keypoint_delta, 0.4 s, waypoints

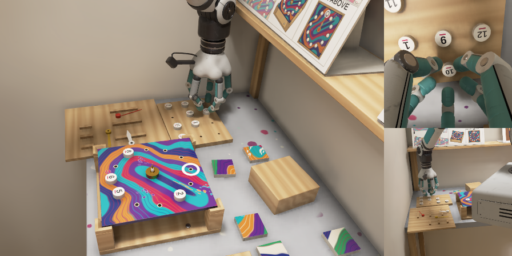R 64 463 746, -1 100 -1, 71 1 70, 32, tips 0 -25 147, 23 -7 147, 14 19 146, -14 19 146, -23 -8 147. Base. Camera 510, 3 59 80, 100 -5 0

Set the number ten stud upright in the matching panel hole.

R501504501504501504497500498t500501500i499500499m500500500r500500499l501500500 B500500500
